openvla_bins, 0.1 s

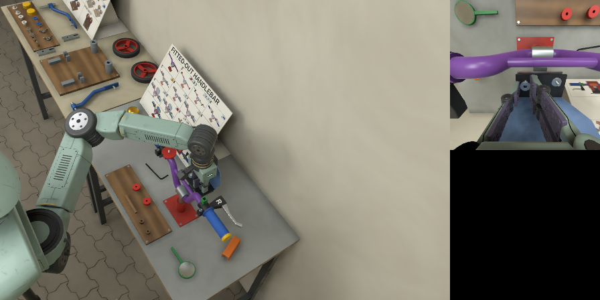R -74 115 1308, -5 57 82, -56 -70 45, 18. Base. Camera 1263, 14 -61 -78

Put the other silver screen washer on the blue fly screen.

128 129 129 128 128 128 0 128 128 128
